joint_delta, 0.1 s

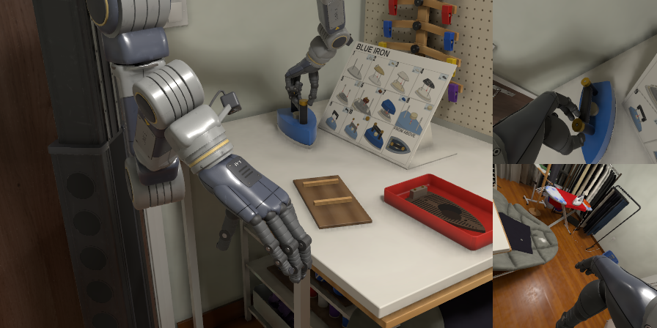R joints 41 4 20 127 23 -100 -31, 302 -420 1040, 0 0 -100, 94 -34 0, 96, tips 15 -12 123, 21 106 124, 4 106 125, -13 107 122, -28 104 102. L joints 10 95 138 83 18 38 -75, 297 531 949, 0 0 -100, 81 -59 0, 31, tips 15 -24 124, 24 -69 125, 6 -69 125, -10 -40 66, -22 -39 60. Torso joints 717. Base. Camera 394 -1030 1441, -16 90 -41, 99 16 -4

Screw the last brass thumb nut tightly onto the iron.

R500499500500500501500500 L493493487500523501480491t500495500i500504500m500505500r500500500l500500500 B500500500
